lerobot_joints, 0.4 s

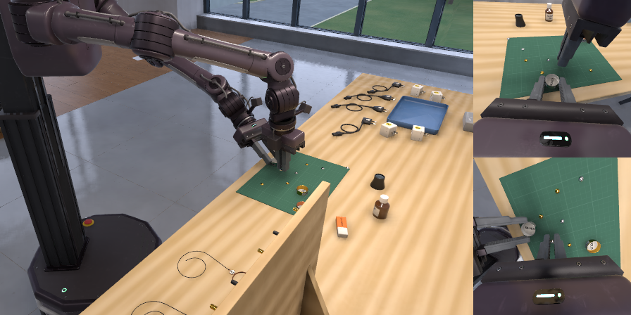R joints 89 25 -118 39 -62 24 -109, 668 -310 32, 11 9 -99, 64 -77 0, 8. L joints 50 -12 -63 39 -17 -10 -142, 649 -249 20, 52 -69 -50, -80 -60 0, 29. Torso joints 725. Camera 452 -1196 602, 8 85 -52, 100 -9 1
{"right_j1.pos": 89.4, "right_j2.pos": 25.0, "right_j3.pos": -118.2, "right_j4.pos": 39.1, "right_j5.pos": -62.3, "right_j6.pos": 23.7, "right_j7.pos": -108.6, "right_grip.pos": 7, "left_j1.pos": 50.3, "left_j2.pos": -11.8, "left_j3.pos": -62.5, "left_j4.pos": 38.6, "left_j5.pos": -17.1, "left_j6.pos": -10.1, "left_j7.pos": -142.0, "left_grip.pos": 26, "t1.pos": 724.5}

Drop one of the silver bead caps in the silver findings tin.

{"right_j1.pos": 90.1, "right_j2.pos": 29.7, "right_j3.pos": -115.1, "right_j4.pos": 45.4, "right_j5.pos": -60.5, "right_j6.pos": 21.0, "right_j7.pos": -107.5, "right_grip.pos": 8, "left_j1.pos": 50.4, "left_j2.pos": -12.0, "left_j3.pos": -62.5, "left_j4.pos": 38.1, "left_j5.pos": -17.1, "left_j6.pos": -9.8, "left_j7.pos": -142.0, "left_grip.pos": 24, "t1.pos": 724.6}
